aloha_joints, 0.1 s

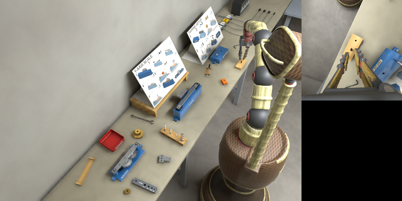R joints 67 37 18 63 0 60 -3, 313 -678 80, 1 -1 -100, 91 42 0, 20. Torso joints 172. Base. Camera 13 1050 1472, 38 -54 -75, -86 -51 -7
[1.178, 0.651, 0.314, 1.106, 0.003, 1.052, -0.044, 0.15, 0.172, 0.000, 0.000, 0.000]

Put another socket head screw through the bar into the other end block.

[1.180, 0.647, 0.315, 1.110, 0.003, 1.052, -0.046, 0.15, 0.163, 0.000, 0.000, 0.000]
